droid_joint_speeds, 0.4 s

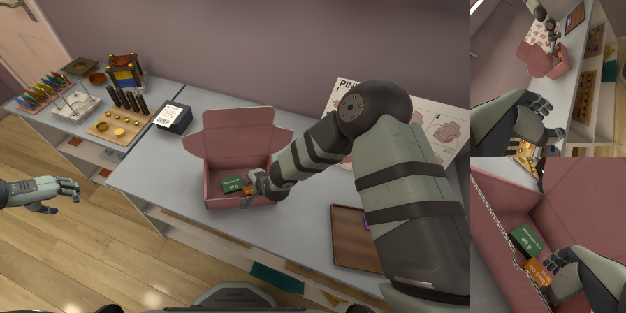R joints 109 -1 23 109 15 35 -10, 474 -63 37, 0 0 -100, 96 28 0, 42, tips 13 12 105, 17 66 106, 3 66 105, -11 67 103. L joints 166 34 -55 122 -36 -29 -99, 336 404 223, 9 4 -100, -62 79 -2, 35, tips 13 -16 105, 18 -63 105, 4 -63 105, -11 -63 102. Torso joints 768. Base. Head 0 54. Camera 127 2 711, 58 0 -81, 0 -100 0

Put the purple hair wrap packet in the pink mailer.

[0.48, 0.13, 0.09, 0.32, 0.08, -0.19, 0.09, 0.21, 0.000, -0.021, -0.002, 0.000, 0.018, 0.000, 0.000, 0.018, 0.000, 0.000, 0.016, 0.000, 0.00, 0.00, 0.00, 0.00, 0.00, 0.00, 0.00, 0.58, 0.000, 0.000, 0.000, 0.000, 0.000, 0.000, 0.000, 0.000, 0.000, 0.000, 0.000, 0.000, 0.000, 0.000, 0.000, 0.000, 0.00, 0.00]
